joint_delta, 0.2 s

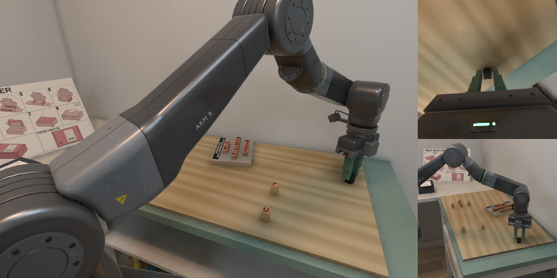R joints 40 69 41 0 70 -79, 562 -500 41, 0 0 -100, 64 -77 0, 25. Torso joints 497. Camera -87 -232 423, 89 20 -41, 20 -98 -4

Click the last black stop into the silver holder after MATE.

R500500499500501500475
